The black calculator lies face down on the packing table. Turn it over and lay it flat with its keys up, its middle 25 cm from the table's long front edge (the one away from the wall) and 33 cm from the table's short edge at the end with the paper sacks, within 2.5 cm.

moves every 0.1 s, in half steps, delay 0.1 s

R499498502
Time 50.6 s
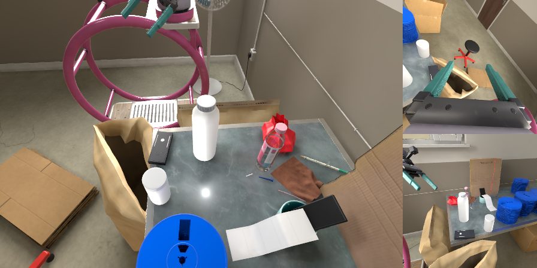C550 R454557400438549439422464551080e481441485

R500510500502498501500
R502530494508496500500
R501554488515492500500
R504572485517490499500
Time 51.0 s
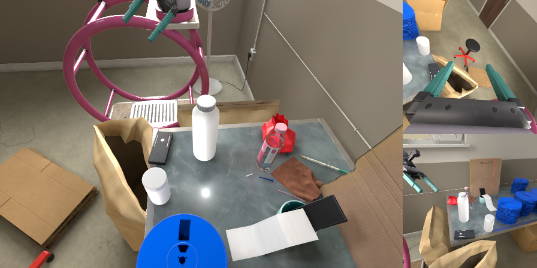C550 R455564399440553440420461546080e483443479

R507586483520486495500
R508594481521484492500
R508598481521482485500e486538425
R510600480520482481500e474540426
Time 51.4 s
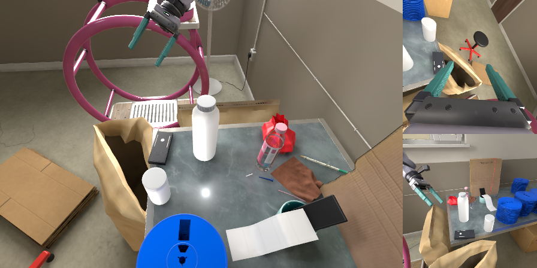C550 R457583394449564443414460531080e484451463

R509600482519484476500e465544427
R512600481518484474500e454546428
R512598481517486472500e442550429
R512594481515490471500e428554433
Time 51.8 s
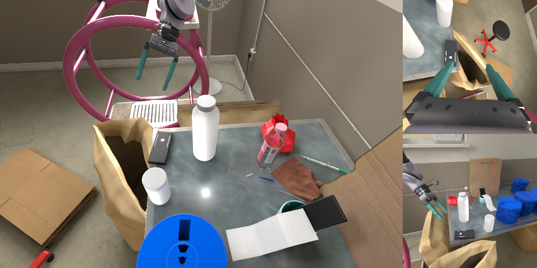C550 R459602390465577447406471518080e478458452

R511592482513492470500
R509592484511496470500
R507586483508498471500e388574447
R504578485505500474500e377578458
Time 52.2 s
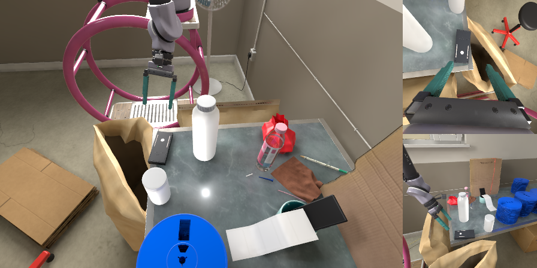C550 R462625386487588454401491512080e456475435

R502562486503502482500e396572470
R501546490503502490500e429558479
R502528494502502494500e458538488
R498512499e481518494
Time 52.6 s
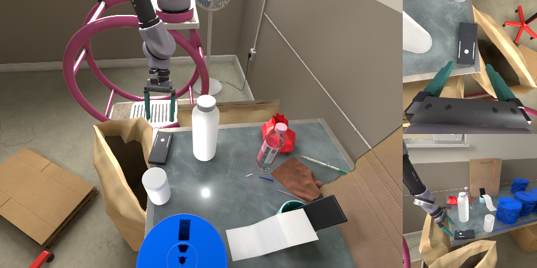C550 R462636383494590457401500514080e440487430

R499500502500500500500e496504499
hold
hold
hold
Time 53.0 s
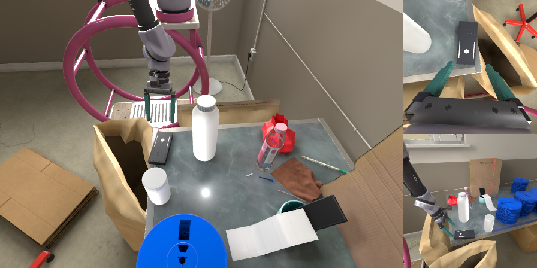C550 R462636383494590457401500514080e440487430

hold
hold
R499496504
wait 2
R500500500
R505512497
R510528493500498500497
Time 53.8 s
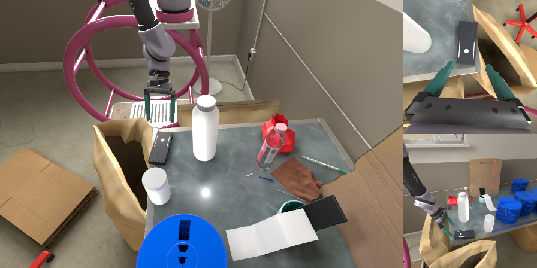C550 R462636383494590457401500514080e440488430

R512546489
R510554488500498500500
R505550489
R500542492498498499496
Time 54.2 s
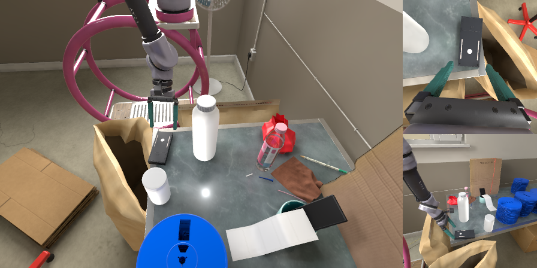C550 R465646381494590457401500512077e440498424

R497528495
R499518498500500500497
R501508498
R500502500500500500497
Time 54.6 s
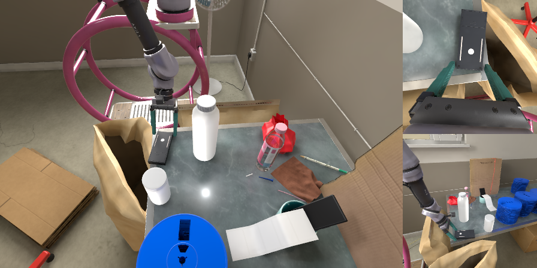C550 R465652379495590457401500512073e440503422

hold
R499496502500500500497
R499496502
R499496502500500500497
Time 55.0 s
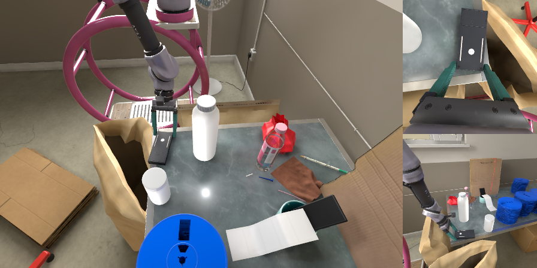C550 R465652379495590457401500512067e440503422

hold
R499498502498500499497
hold
hold
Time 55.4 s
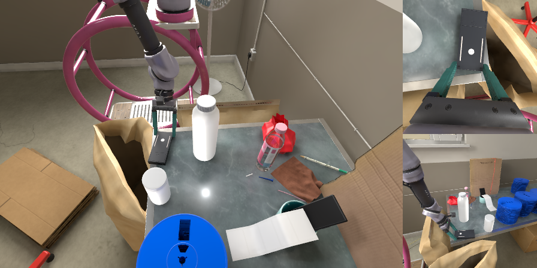C550 R465652379495590456401500512062e439504422

hold
hold
R498490499
R498478499
R497460495498500499500
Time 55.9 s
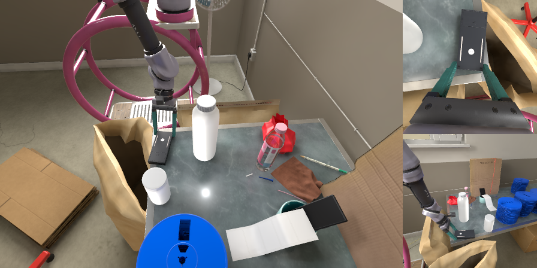C550 R465651379495590456401500512062e439502422

R499448489496500501500
R496434478494500500500
R496428470492500500500
R493426458491500502500
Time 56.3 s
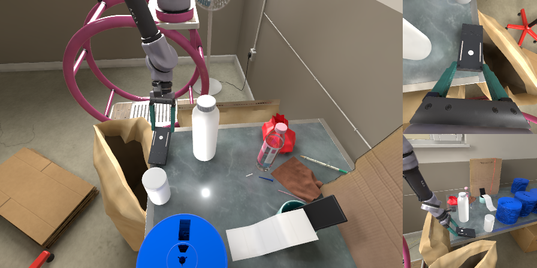C550 R464638375495588452401500512062e441491427

R492432448491500502500
R492440441494500500500
R492452441494500500500
R495462446494500500500
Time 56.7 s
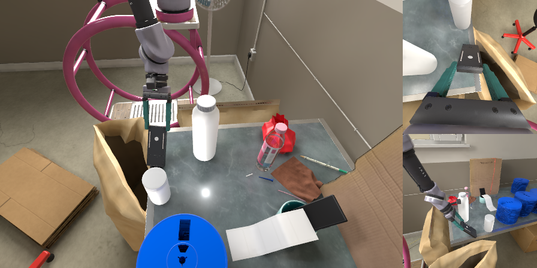C550 R463626363494585448401500512062e445483431

R492474456494500500500
R495484474496500501500
R499492489
hold
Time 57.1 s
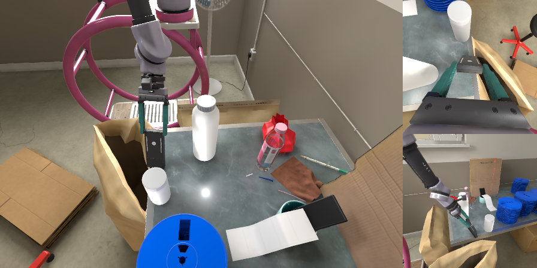C550 R462623356494584446401500512062e447483431

hold
R499490502502502494497
R502480499506506487496
R509470492510514480508
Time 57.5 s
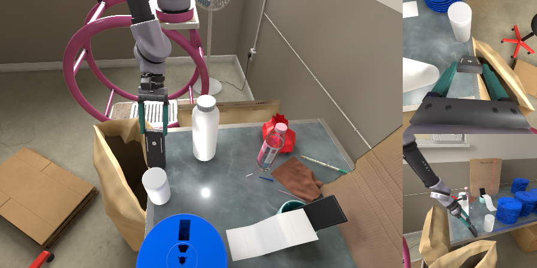C550 R462621356496585448401504514062e447481432

R515468486512518474500
R519470478510522472500
R520474475510524474500
R525476472509524478500
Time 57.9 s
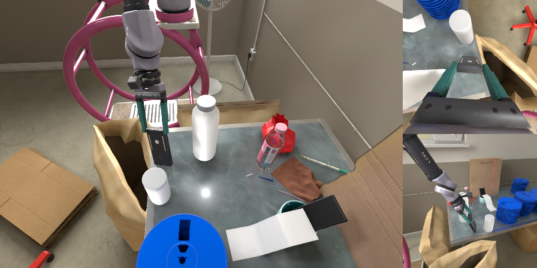C550 R465616352505589454406519527062e452478433

R525478470508526479500
R528480467509530478500
R534480462512536474500
R541482458513540470500
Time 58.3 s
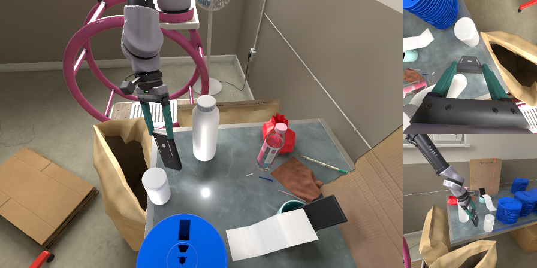C550 R472612344512591459420533551062e476479431

R548486456515544469500
R549490454515548469500
R555494454518550468500
R557500454518550468500
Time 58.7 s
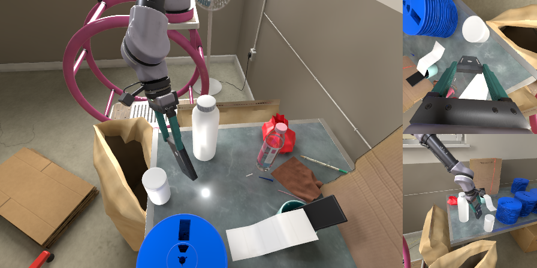C550 R483610334520592465451540577062e487487427

R560502453520552468500
R563506456519552470500
R564510460521552471500
R563516462522552469500
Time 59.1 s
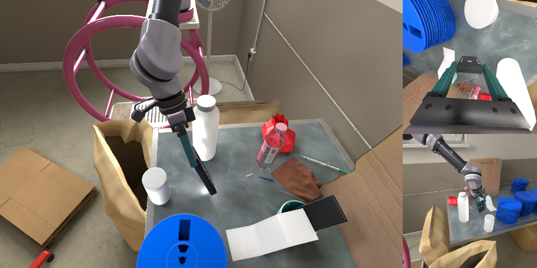C550 R497612324528591470491534594062e493498422

R563518464522552469500
R561522468522552469500e498560477
R562526472522550469500e494560477
R552528478519546470500
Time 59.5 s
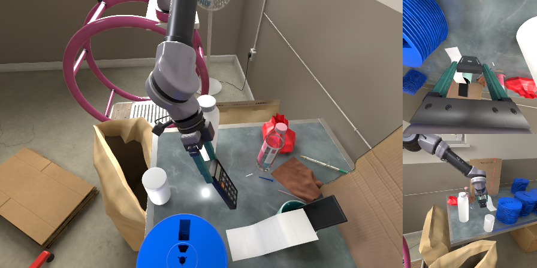C550 R510617317537589473532515593062e494510417

R544526484517538472500
R530524490509528476500
R519522493501518482500
R509512496
